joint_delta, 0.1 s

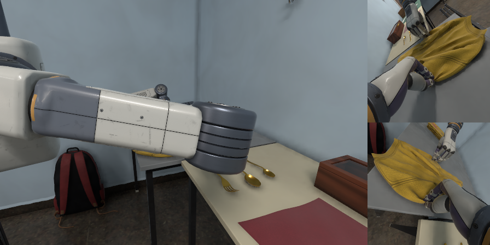R joints 77 40 -93 106 70 -43 12, 519 -38 797, 2 3 -100, 51 86 3, 0, tips 14 41 125, 23 50 126, 5 52 125, -13 47 122, -28 49 109. L joints 54 29 -37 65 87 -92 -74, 606 194 797, -1 -6 -100, 9 99 -6, 0, tips 16 -40 125, 22 -52 126, 4 -49 125, -13 -47 121, -28 -49 109. Torso joints 599. Camera 144 -613 1142, 54 78 -31, 82 -57 0

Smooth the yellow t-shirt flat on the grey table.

R499514506515500513495500t505531485i496483492m500491495r500500500l500501500 L508501498507501487504500t502469485i496520491m500507496r500500500l500500500
